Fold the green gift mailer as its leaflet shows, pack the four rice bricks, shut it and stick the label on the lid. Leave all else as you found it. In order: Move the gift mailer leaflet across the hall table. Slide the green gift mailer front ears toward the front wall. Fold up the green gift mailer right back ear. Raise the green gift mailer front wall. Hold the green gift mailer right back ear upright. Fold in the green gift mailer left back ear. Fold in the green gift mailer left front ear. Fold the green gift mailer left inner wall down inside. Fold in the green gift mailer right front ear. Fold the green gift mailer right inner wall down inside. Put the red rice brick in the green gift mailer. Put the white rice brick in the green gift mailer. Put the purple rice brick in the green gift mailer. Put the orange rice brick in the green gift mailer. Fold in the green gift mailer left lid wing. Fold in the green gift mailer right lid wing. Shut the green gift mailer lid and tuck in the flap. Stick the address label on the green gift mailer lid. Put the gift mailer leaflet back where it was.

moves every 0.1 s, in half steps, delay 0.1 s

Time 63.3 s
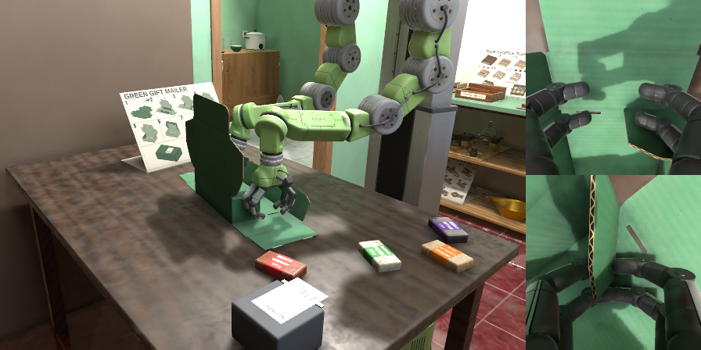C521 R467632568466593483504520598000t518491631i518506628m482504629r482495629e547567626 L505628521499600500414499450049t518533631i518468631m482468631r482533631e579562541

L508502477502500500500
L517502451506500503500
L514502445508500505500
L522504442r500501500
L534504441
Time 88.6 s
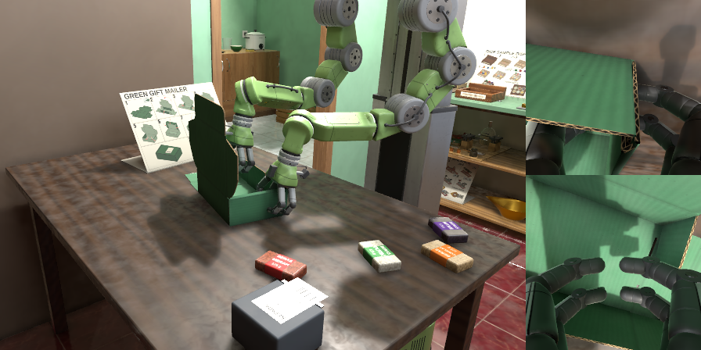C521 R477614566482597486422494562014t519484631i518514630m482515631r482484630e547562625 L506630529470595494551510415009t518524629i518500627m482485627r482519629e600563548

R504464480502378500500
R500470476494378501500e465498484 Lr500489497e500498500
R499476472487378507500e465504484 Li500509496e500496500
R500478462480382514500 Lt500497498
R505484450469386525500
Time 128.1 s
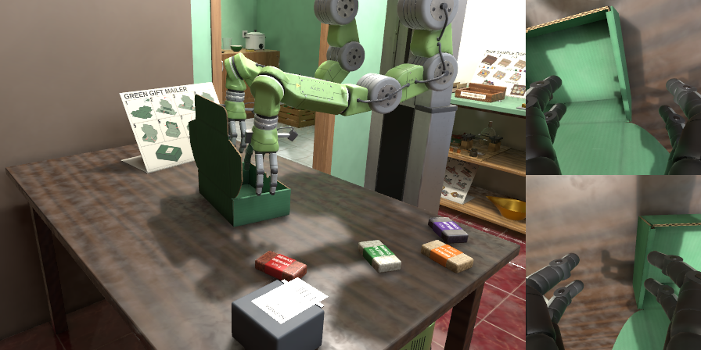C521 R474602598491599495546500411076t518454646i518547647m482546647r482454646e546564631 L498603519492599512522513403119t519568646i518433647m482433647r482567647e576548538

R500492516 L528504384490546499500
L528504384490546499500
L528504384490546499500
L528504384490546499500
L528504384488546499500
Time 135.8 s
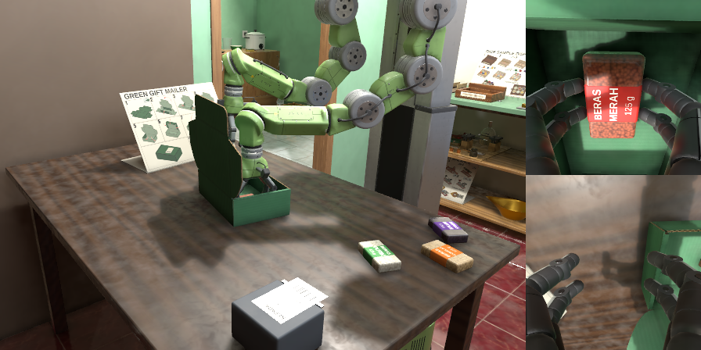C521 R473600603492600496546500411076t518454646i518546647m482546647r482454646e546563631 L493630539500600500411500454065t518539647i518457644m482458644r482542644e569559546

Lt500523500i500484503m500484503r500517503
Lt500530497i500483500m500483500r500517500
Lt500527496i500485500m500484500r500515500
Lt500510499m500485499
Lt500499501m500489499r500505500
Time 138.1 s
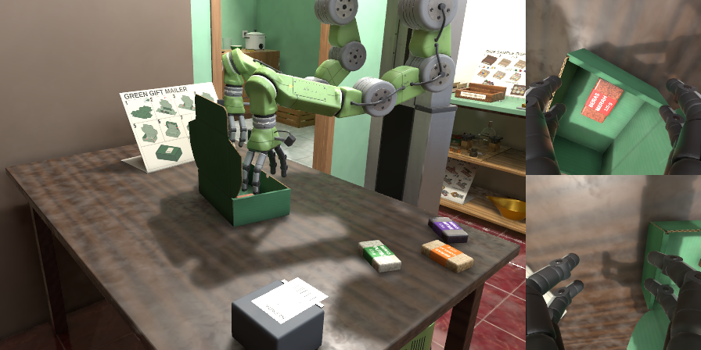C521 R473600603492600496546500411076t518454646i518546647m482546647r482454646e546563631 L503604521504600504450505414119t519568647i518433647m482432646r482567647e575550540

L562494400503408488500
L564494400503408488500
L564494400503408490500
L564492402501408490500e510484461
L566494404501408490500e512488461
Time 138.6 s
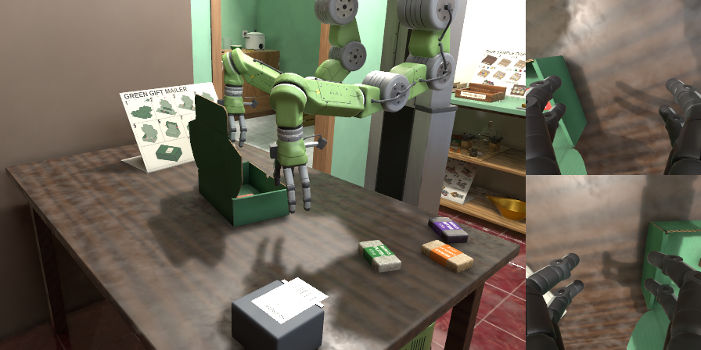C521 R473600603492600496546500411076t518454646i518546647m482546647r482454646e546563631 L519603496506599513530510405119t519568647i518433647m482432646r482567647e579545531

L575496413501408490500
L588498426503408490500
L602502444503410490500
L615504459503412490500
L621508474503416488500e552510519
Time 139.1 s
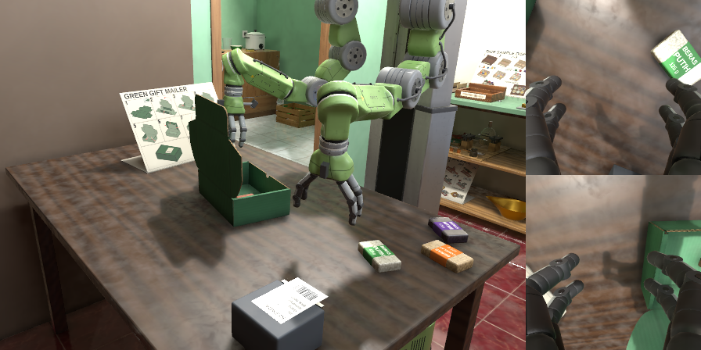C521 R473600603492600496546500411076t518454646i518546647m482546647r482454646e546563631 L543603474500598520594507466119t519568647i518433647m482432646r482567647e589541525

Re498502500 L620508484501422490500e550526525
L601508492501436492500e538522524
Re498496500 L577504496501452494500e526514519
L542502498501474494500e511506507
Le502502500
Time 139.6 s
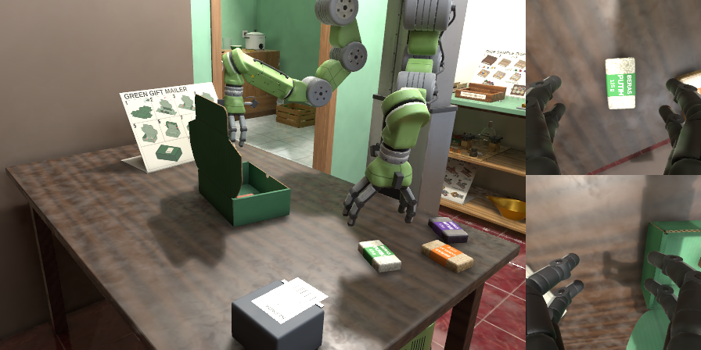C521 R473599603492600496546500411076t518454646i518546647m482546647r482454646e546563631 L567605471494598520598502520119t519568647i518433647m482432646r482567647e598545530

L502500502500500498500
hold
L502502502t500498500i500502500m500503500r500498500
L502520500500500500500t500492500i500507500m500509500r500493500
L500546498t500489500i500511500m500512500r500489500
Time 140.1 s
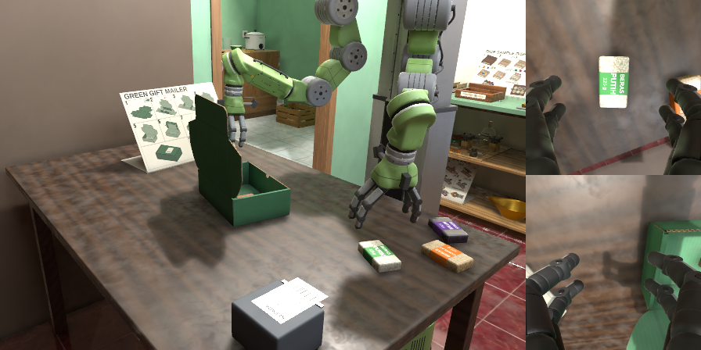C521 R473600603492600496546500411076t518454646i518546647m482546647r482454646e546563631 L568605471495598520597500524118t519567647i518433647m482433647r482567647e598545531

L500568498t500490500i500511500m500512500r500490500
L500578498t500493500i500511500m500512500r500490500
L502572500498498500500t500495500i500511500m500512500r500489500
L502560504t500495500i500511499m500512496r500489500
L501550506t500494500i500511495m500512491r500489496
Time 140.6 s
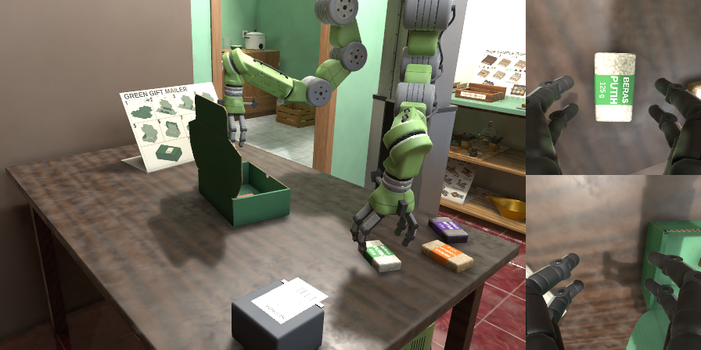C521 R473600603492600496546500411076t518454646i518546647m482546647r482454646e546563631 L568621470495598521597499525089t519554647i518449647m482451647r482552647e598552529

L499544506t500492500i500512489m500513485r500489490
L500528504t500492498i500513485m500511488r500488485
Lt500491494i500510488m500504493r500489487
Lt500491491i500503494m500498503r500502502
L500496502500500502500t500490487i500497503
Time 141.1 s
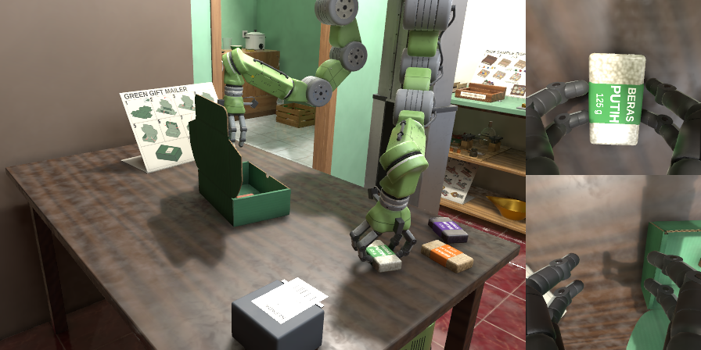C521 R473599603492600496546500411076t518454646i518546647m482546647r482454646e546563631 L568630471495598520597499525059t518542645i518467633m482466632r482537635e598556529

Lt500490494i500503500m500505499r500494499
L502498502t500489502i500514496m500516493r500481491
Lt500488505i500526488m500526486r500472485
Lt500483501i500529486m500529486r500472486
Lt500482497i500526488m500526488
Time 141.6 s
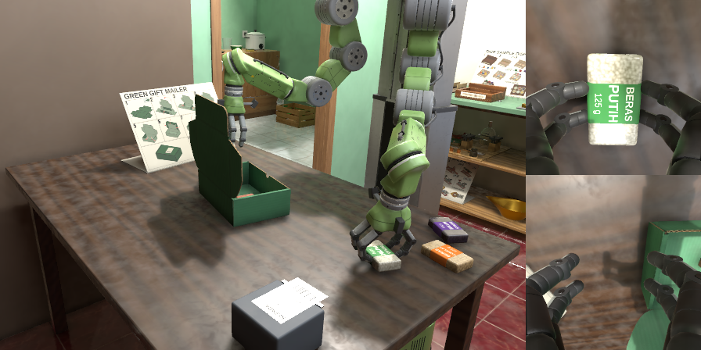C521 R473599603492600496546500411076t518454646i518546647m482546647r482454646e546563631 L568630471494598520597500525051t519535641i518468631m482467632r482535635e598555529

Lt500481495i500525489m500525489r500471487
hold
L502496500m500524490
L502474500
L500446500
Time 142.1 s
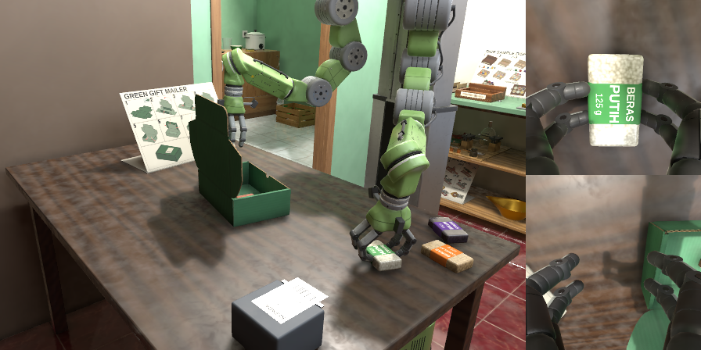C521 R473600603492600496546500411076t518454646i518546647m482546647r482454646e546563631 L568630471495598521597500525051t519535641i518469631m482468632r482535635e598555529

L490420501
L476408504500498500500
L441416506500496500500
L406434511500496500500e468470479
L384452516502494500500e458476474
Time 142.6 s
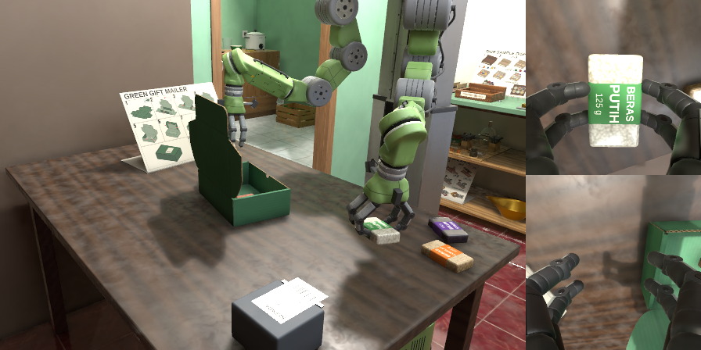C521 R473599603492600496546500411076t518454646i518546647m482546647r482454646e546563631 L563612471494598520596500526051t518535642i518469631m482468632r482535635e597548530

L377462522502492500500e452478475
L381470540500492500500e455482489
Re498504500 L387476561500492502500t500480495m500524491r500471489
L403484585500492502500
L415492602502492502500
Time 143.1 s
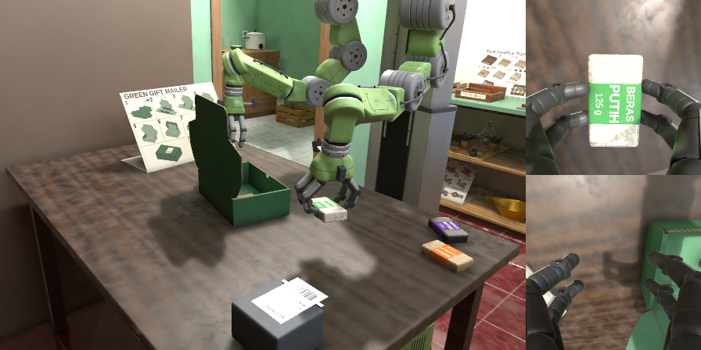C521 R473600603492600496546500411076t518454646i518546647m482546647r482454646e546563631 L533603479494598519595499532051t518535642i518469631m482468632r482535635e586543526

L427498611502492502500
L430502614500492502500
L432502612500492502500
L434504614502492502500
L434502614502492502500
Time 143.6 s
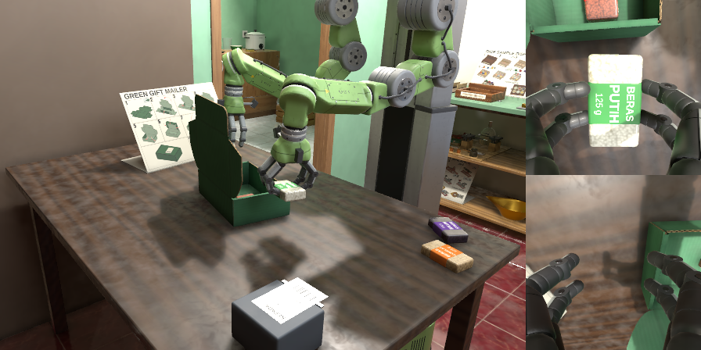C521 R473600603492600496546500411076t518454646i518546647m482546647r482454646e546563631 L513603506493598518592500539050t518535642i518469631m482468632r482535635e583542535

L434502614502492502500
L434504612502494502500
L439514604502494502500
L456540574t500480493i500526487m500524492r500472489
L476564542502496502500
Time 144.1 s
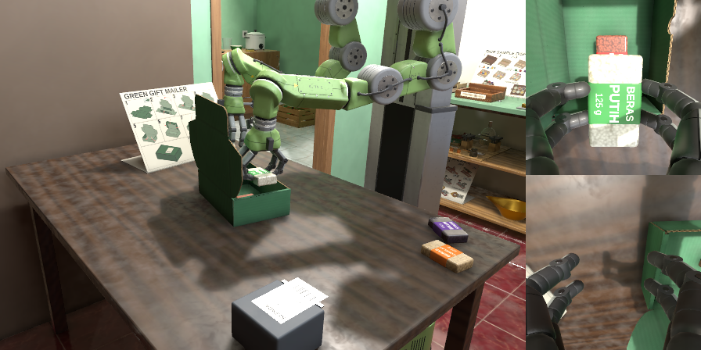C521 R473600603492600496546500411076t518454646i518546647m482546647r482454646e546563631 L495606536491598518589500545050t518535642i518469631m482468632r482535635e575543542

L492574515
L500564502
L502550498500500502500
L504536498
L502518500
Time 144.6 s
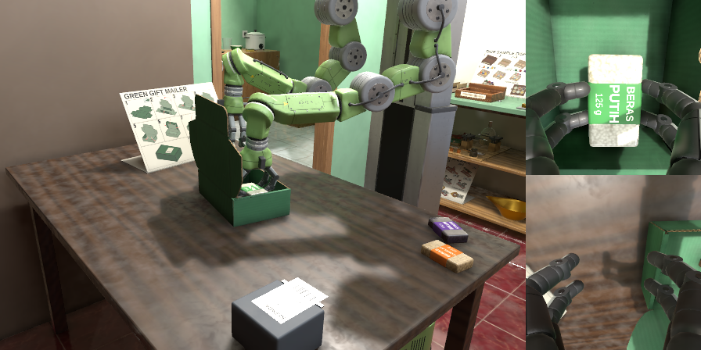C521 R473600603492600496546500411076t518454646i518546647m482546647r482454646e546563631 L492621539491598519589499546050t518535642i518469631m482468632r482535635e573547542

L502506500
hold
Lt500479493i500525488m500524492r500472490
L502498500500500500500
hold
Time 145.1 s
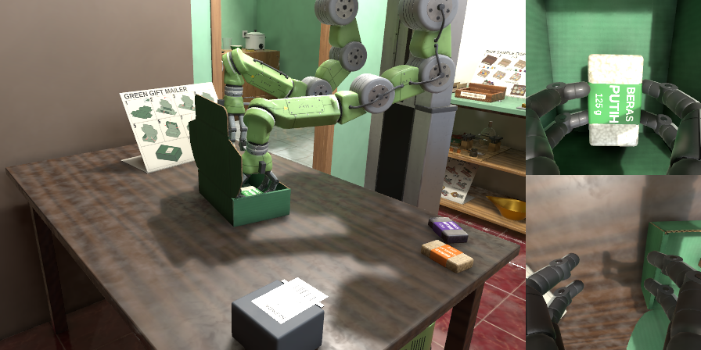C521 R473600603492600496546500411076t518454646i518546647m482546647r482454646e546563631 L492623539490598519589500546050t518535641i518469631m482468633r482535635e573548542

hold
hold
L502498500500500500500
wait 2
Li500526487r500472490
Li500525488m500523493r500473491
Lt500489497i500513495m500511498r500486497
Lt500501500i500500501m500500501r500499500
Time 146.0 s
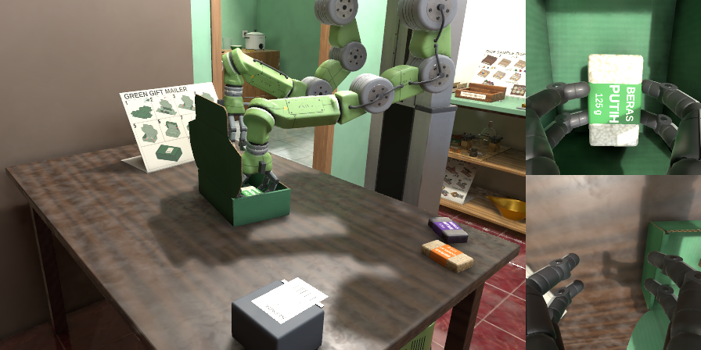C521 R473600603492600496546500411076t518454646i518546647m482546647r482454646e546563631 L492623539490598520589499546050t518535641i518469631m482468633r482535635e573548542

Lt500501501i500499500m500500501r500501501
Lt500502503i500498502m500499503r500501503
Li500497503m500499504r500502504
Lt500503503i500496504m500498505r500502505
Lt500508505i500489514m500491511r500508509
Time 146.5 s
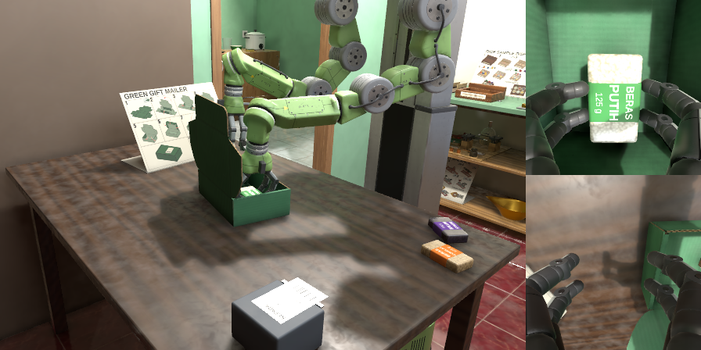C521 R473600603492600496546500411076t518454646i518546647m482546647r482454646e546563631 L492623539490598520589500546056t518538644i518466633m482464637r482538639e573548542

Lt500512503i500484513m500486509r500513507
Lt500515501i500485509m500483506r500516504
Lt500518499i500483503m500483502r500517501
Lt500518499i500482500m500482500r500518500
Lr500512500
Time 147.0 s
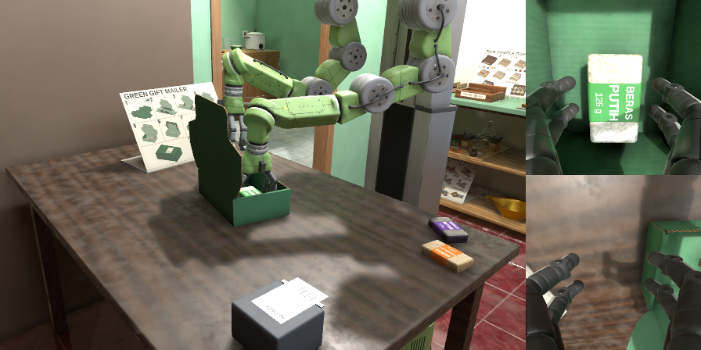C521 R473600603492600496546500411076t518454646i518546647m482546647r482454646e546563631 L492623539490598519589500546092t518555648i518447647m482446647r482556647e573548542

Lm500492499
Lt500502500
hold
hold
hold
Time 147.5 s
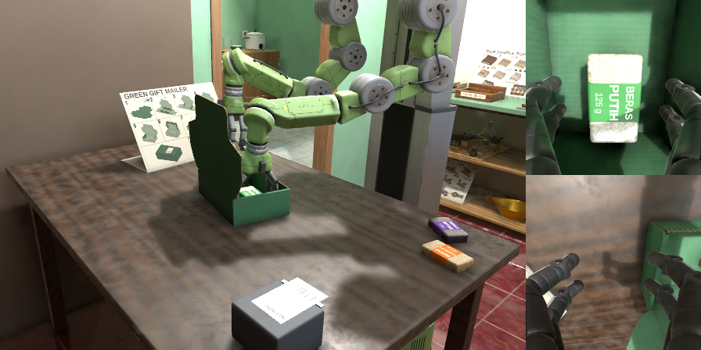C521 R473600603492600496546500411076t518454646i518546647m482546647r482454646e546563631 L492623539490598519589500546119t518568647i518433646m482433647r482568647e573548542

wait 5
L502484500498500500500
L502460500
L504434496498498500500
L511414491500496500500
L527416467500486498500
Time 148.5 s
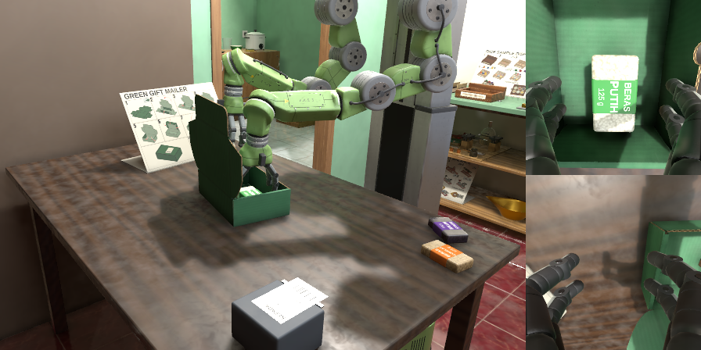C521 R473600603492600496546500411076t518454646i518546647m482546647r482454646e546563631 L493616539490598518589500546119t518568647i518433646m482433647r482568647e574546542

Re498498500 L551434435502474496500e537498488
Re498496500 L569454410503466494500e544518486
Re500496500 L576462399501462494500e544522486
L577464397501460494500
L579468397501458494500
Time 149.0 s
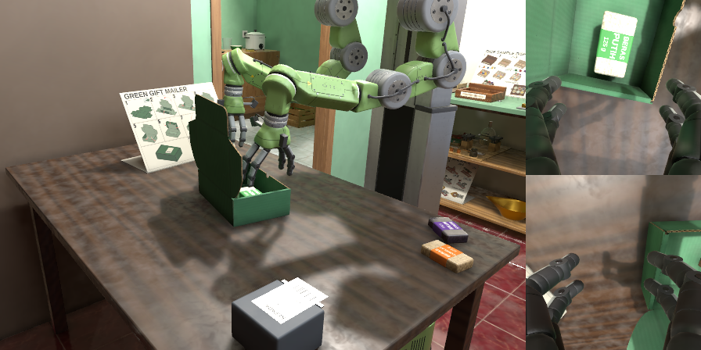C521 R473599603492600496546500411076t518454646i518546647m482546647r482454646e546562631 L505600522488598517576498565119t518568647i518433646m482433646r482568647e584545540

L577466397501458494500
L579466397501460494500
L579466397501460494500
L579466397501460494500
L579468397501458492500
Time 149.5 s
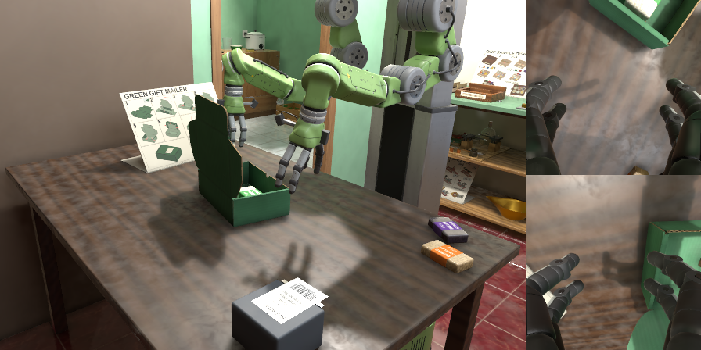C521 R473600603492600496546500411076t518454646i518546647m482546647r482454646e546562631 L524591497486598514549495587119t518568647i518433646m482433646r482568647e591541537

L579466397501458494500
L577466397501460494500
L579466397501460494500
L579466397499458494500
L579466397499458494500
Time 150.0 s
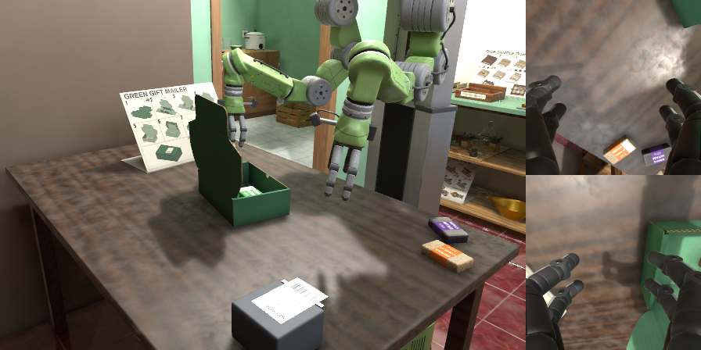C521 R473600603492600496546500411076t518454646i518546647m482546647r482454646e546562631 L543583470486598511515491599119t518568647i518433646m482433646r482568647e592538528

L576464399499460494500
L576464399501460494500
L579464397501458494500
L579464397498458496500
L576464399498458496500
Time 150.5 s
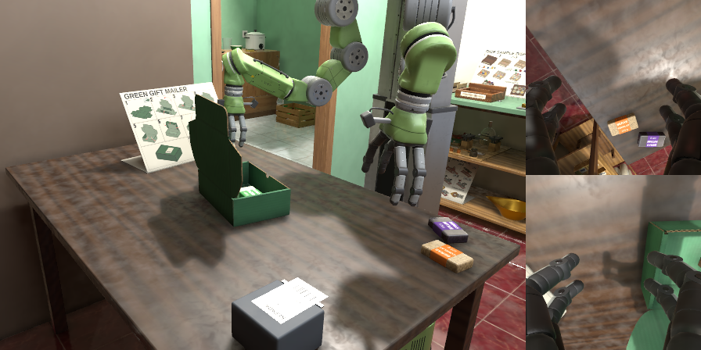C521 R473599603492600496546500411076t518454646i518546647m482546647r482454646e546562631 L563574444487599507479490597119t518568647i518433646m482433646r482568647e594529512

L578464399499458494500
L584468408499456494500
L593474419499448494500
L592494469499446494500
L583520534499446494500
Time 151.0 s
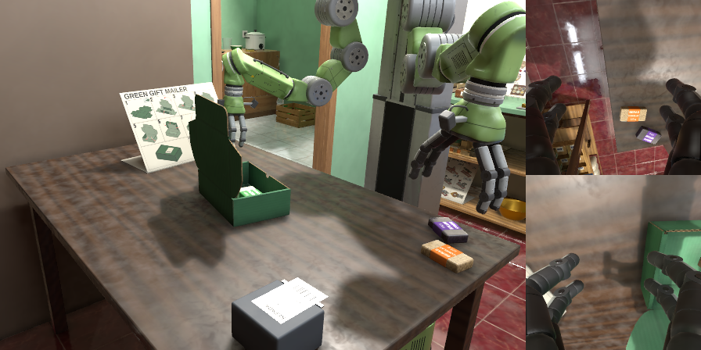C521 R473599603492600496546500411076t518454646i518546647m482546647r482454646e546562631 L583567420489599504443490582119t518568647i518433646m482433646r482568647e599518493

L567544589499452494500
L553548610501458494500
L545550615501464494500
L543554615502466496500
L543558613504466496500
